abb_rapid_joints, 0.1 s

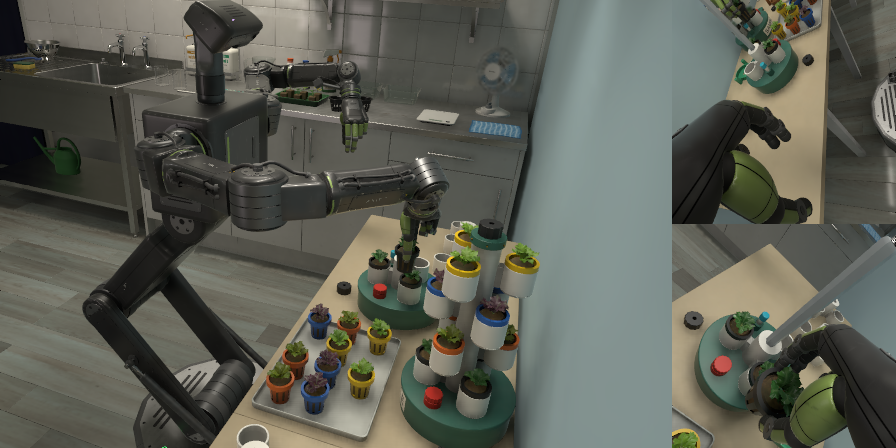R joints 97 31 -95 73 128 -70 -60, 522 -79 225, -1 1 -100, -12 99 1, 46, tips 15 15 124, 24 76 125, 7 76 125, -10 42 56, -22 42 51. L joints 78 121 -69 114 134 -82 -66, 223 449 261, 0 -1 -100, -49 87 -1, 61, tips 15 -8 124, 23 -85 125, 7 -85 125, -10 -40 66, -21 -39 60. Torso joints 381. Base. Camera 649 -1027 734, -26 86 -44, 95 32 6
T_ROB_R: MoveAbsJ [97.2,31.0,-94.6,73.5,128.2,-70.4,-60.1], vmax, fine, tool0;
T_ROB_R: g_MoveTo 45.8;
T_ROB_R: Set_thumb [15.3,15.1,124.3];
T_ROB_R: Set_index [23.6,76.2,125.4];
T_ROB_R: Set_middle [6.6,75.6,125.0];
T_ROB_R: Set_ring [-10.0,42.1,56.2];
T_ROB_R: Set_little [-21.7,41.6,50.8];
T_ROB_L: MoveAbsJ [78.5,121.2,-69.4,114.2,133.9,-81.7,-66.4], vmax, fine, tool0;
T_ROB_L: g_MoveTo 61.5;
T_ROB_L: Set_thumb [15.4,-8.4,124.4];
T_ROB_L: Set_index [23.3,-84.9,125.4];
T_ROB_L: Set_middle [6.6,-84.8,124.8];
T_ROB_L: Set_ring [-9.8,-40.2,66.1];
T_ROB_L: Set_little [-21.4,-38.8,59.8];
Set_torso [381.4];
Set_base [0.0,0.0,0.0];

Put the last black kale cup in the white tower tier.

T_ROB_R: MoveAbsJ [97.9,23.3,-94.4,64.7,127.2,-68.8,-54.9], vmax, fine, tool0;
T_ROB_R: g_MoveTo 31.0;
T_ROB_R: Set_thumb [16.0,27.2,122.6];
T_ROB_R: Set_index [22.8,70.1,124.6];
T_ROB_R: Set_middle [6.6,68.8,123.3];
T_ROB_R: Set_ring [-10.5,41.6,56.8];
T_ROB_R: Set_little [-21.4,41.6,50.7];
T_ROB_L: MoveAbsJ [78.5,121.1,-69.4,114.2,133.9,-81.7,-66.4], vmax, fine, tool0;
T_ROB_L: Set_thumb [15.6,-8.6,124.4];
T_ROB_L: Set_index [23.3,-85.4,125.4];
T_ROB_L: Set_middle [6.6,-84.9,124.8];
T_ROB_L: Set_ring [-9.9,-40.3,65.7];
T_ROB_L: Set_little [-21.2,-38.7,59.8];
Set_base [-0.1,-0.1,0.0];
